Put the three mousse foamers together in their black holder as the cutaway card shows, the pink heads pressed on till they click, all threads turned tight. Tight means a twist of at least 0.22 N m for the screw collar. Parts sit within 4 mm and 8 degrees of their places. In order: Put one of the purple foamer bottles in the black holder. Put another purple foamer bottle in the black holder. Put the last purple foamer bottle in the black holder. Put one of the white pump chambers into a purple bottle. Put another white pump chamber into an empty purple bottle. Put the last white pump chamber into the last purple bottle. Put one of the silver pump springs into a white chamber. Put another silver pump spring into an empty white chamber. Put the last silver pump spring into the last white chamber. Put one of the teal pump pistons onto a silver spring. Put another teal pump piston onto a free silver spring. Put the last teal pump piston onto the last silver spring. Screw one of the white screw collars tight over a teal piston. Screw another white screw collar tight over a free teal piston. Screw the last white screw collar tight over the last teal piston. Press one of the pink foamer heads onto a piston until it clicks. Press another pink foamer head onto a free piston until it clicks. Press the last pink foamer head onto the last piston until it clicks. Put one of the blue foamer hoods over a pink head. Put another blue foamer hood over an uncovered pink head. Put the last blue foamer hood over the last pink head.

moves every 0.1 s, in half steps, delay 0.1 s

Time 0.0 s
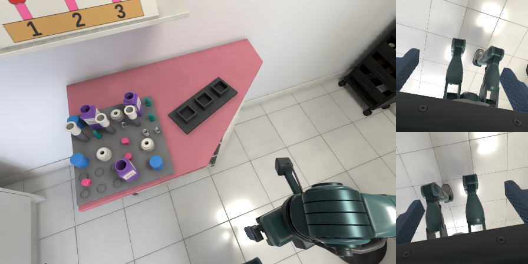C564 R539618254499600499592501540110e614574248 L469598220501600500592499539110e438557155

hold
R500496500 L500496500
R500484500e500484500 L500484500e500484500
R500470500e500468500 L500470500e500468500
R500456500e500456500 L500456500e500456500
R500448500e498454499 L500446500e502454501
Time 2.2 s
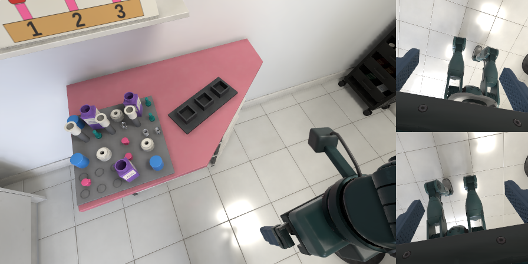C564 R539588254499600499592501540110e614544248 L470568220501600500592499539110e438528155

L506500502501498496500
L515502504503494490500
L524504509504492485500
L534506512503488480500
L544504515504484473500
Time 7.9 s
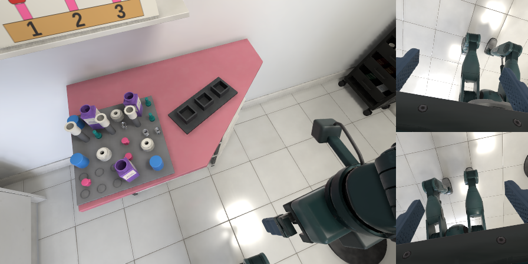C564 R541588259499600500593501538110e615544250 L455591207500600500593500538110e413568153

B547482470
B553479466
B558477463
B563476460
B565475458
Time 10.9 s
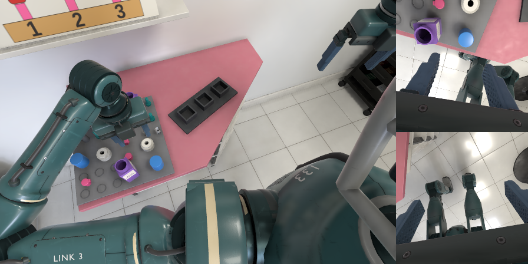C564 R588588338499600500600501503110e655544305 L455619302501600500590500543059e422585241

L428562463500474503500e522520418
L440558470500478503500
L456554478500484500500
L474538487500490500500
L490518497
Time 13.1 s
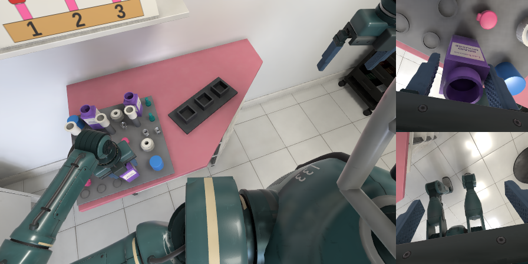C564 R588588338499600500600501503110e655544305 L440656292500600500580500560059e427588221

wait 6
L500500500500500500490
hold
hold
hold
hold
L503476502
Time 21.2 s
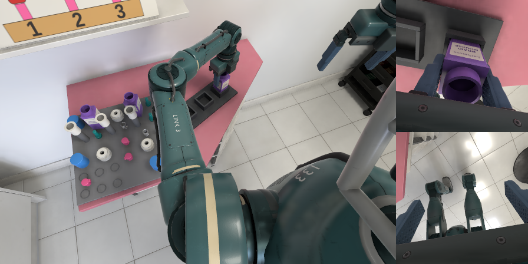C564 R588588338499600500600501503110e655544305 L523657385501600499574500567052e481589325

hold
L500484497
L500452497499504502500
L497420490499508502500
L493406474499516502500
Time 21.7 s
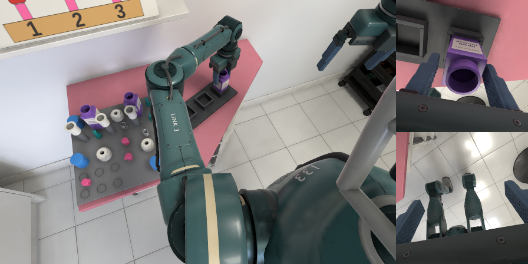C564 R588588338499600500600501503110e655544305 L522650385500600499575500566059e480587325

L478422454500522500500
L449456439500524500500e415468465
L423486436498524499500
L402498450498522499500
L391498464498522499500
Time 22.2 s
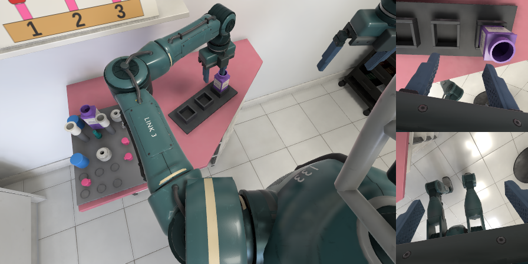C564 R588588338499600500600501503110e655545305 L511637372500600500587500550059e463578318

L386498473497524500500
L387498479499524502500e432498444
L387498481500524500500e440496444
L385498480500524500500
L387500479500522500500
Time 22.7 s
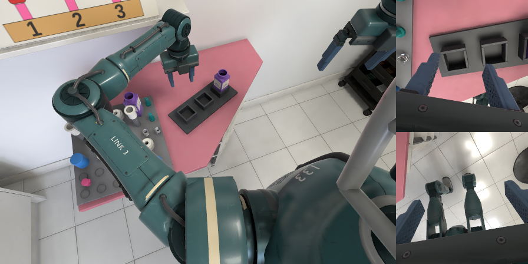C564 R588588338499600500600501503110e655544305 L481636365501600500595499531059e444579304

L387498479500522500500
L387498479500524500500
L388496480499524502500
L387496481500524503500e474500456
L396502483502520501500e478498460
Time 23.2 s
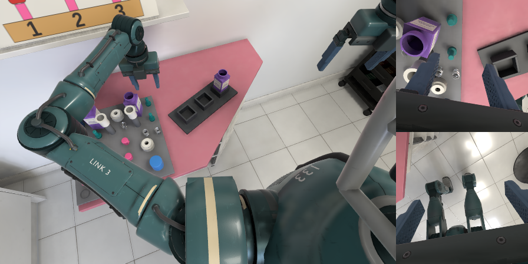C564 R588588338499600500600501503110e655544305 L452635360500600500599500510059e432580290

L413514484500516500500e485498470
L442520489500512500500e491504483
L471516495e495508491
L491510498e498506496
Le500502500
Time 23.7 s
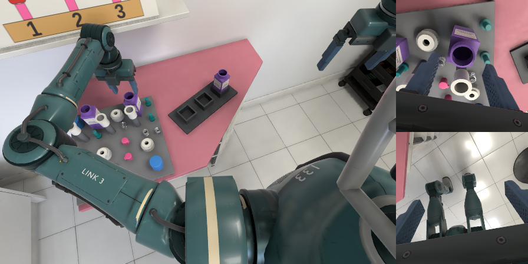C564 R588588338499600500600501503110e655544305 L436638356500600500600500499059e429581283

hold
hold
L502500501
hold
hold
L502500501
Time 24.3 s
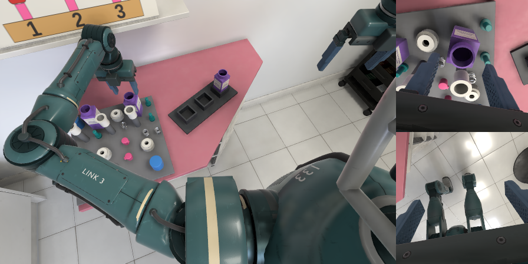C564 R588588338499600500600501503110e655544305 L436639357500600500600500499059e429581283

hold
L502500501
hold
hold
L499520502
L499540502500502500500
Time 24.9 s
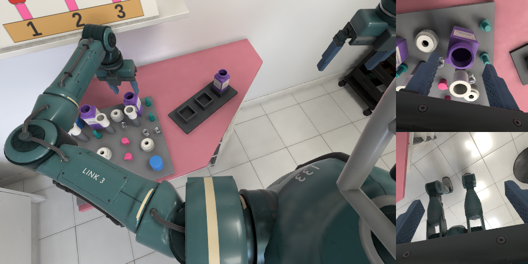C564 R588588338499600500600501503110e655544305 L436640357500600500600500499059e429582283

L498556499
L498562499
L500560500
L500550500
L500532500
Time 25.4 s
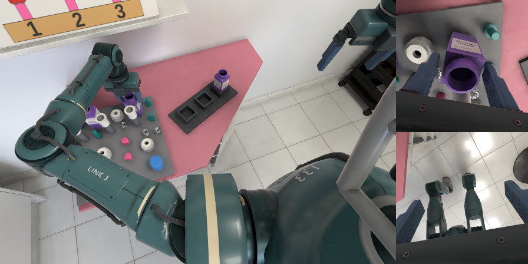C564 R588588338499600500600501503110e655544305 L436653357500600500600500498059e429585284

L500516500
hold
L500502500
L500500500500500500481
hold
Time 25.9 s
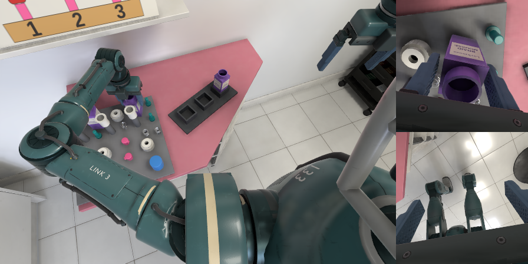C564 R588588338499600500600501503110e655544305 L436657357500600500600500498053e430587285

L500500500
hold
hold
hold
L500500500500500500490
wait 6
L498500499
hold
hold
hold
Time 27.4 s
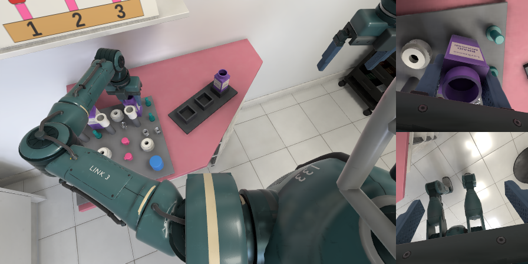C564 R588588338499600500600501503110e655544305 L436657357500600500600500498045e430587285

L506476499500496500500
L514450498500490500500
L540434498500482500500e497476498
L567436497500476500500e505472504
L592448497500472500500
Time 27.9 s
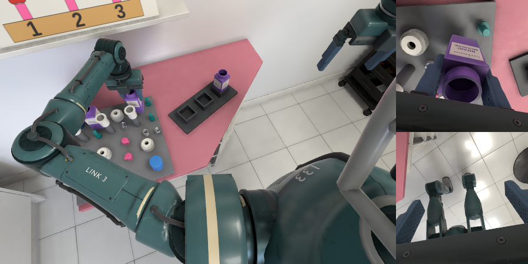C564 R588588338499600500600501503110e655544305 L441647357500600500600500508045e429584284

L603464496498470499500
L612472495498470499500
L612476495498470499500
L614478499498470499500
L612480505498468499500e536484552
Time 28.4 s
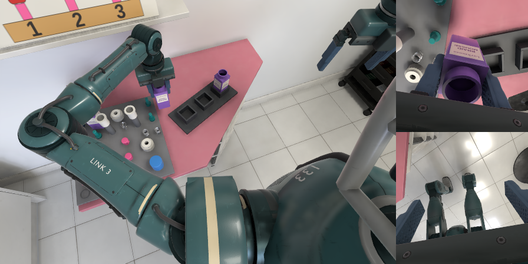C564 R588588338499600500600501503110e655544305 L472637356500600500593500536045e434580292

L612488513500468500500
L609498523500470500500
L602516538500470500500
L590530551500470500500
L570542551500474500500
